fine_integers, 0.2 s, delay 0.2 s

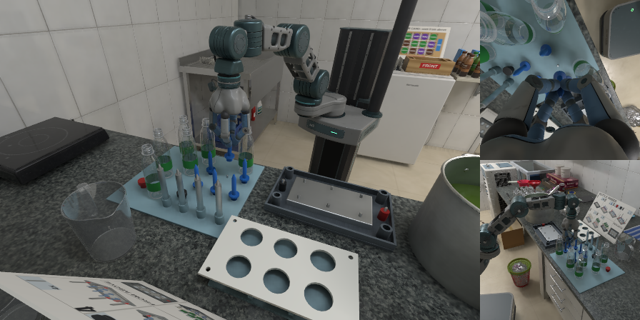R 715 -11 149, 0 0 -100, -53 85 0, 6, tips 0 -12 157, 13 0 157, 0 13 157, -12 0 157. Base. Camera 1148 439 484, -61 -57 -55, -69 72 1
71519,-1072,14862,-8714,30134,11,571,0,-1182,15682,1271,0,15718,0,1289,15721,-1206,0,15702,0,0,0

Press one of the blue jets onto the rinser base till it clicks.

68189,5598,19015,-6182,30807,-51,0,0,1135,14169,-2124,0,13121,0,-2122,13095,2087,0,13209,0,0,1
